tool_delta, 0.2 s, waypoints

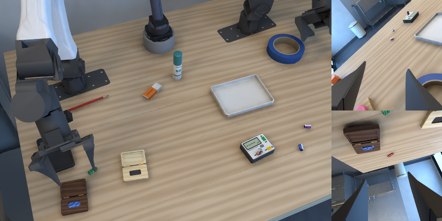R -192 695 364, 34 69 -64, 92 -9 39, 75. L 429 680 796, -12 33 -93, -72 62 31, 75. Camera 794, 0 79 61, 100 0 0

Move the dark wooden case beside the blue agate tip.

R500483514507514503500
